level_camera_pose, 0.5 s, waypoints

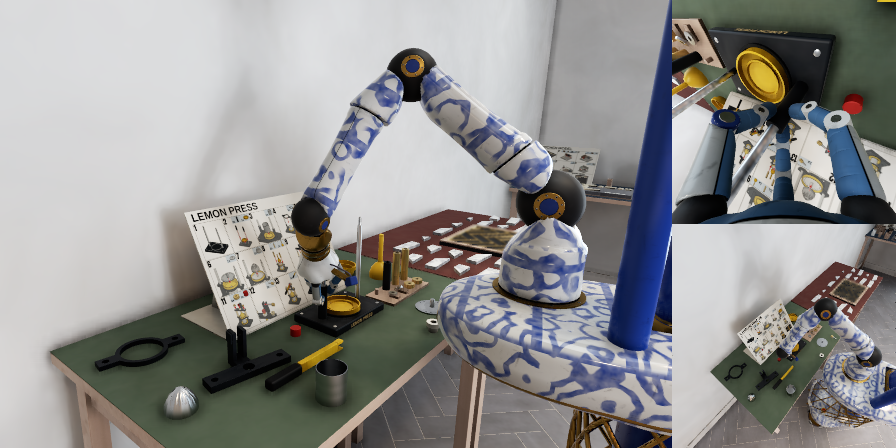R -23 406 969, 8 83 55, -92 27 -28, 19, tips 0 -18 147, 13 8 145, -17 8 147. Base. Camera 493, 1 24 97, 100 -2 0
R494601492508583555408527472019t500500500i500500500m500500500 B500500500

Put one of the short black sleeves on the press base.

R494594489508583555408528472034t500492500i508505501m494504500
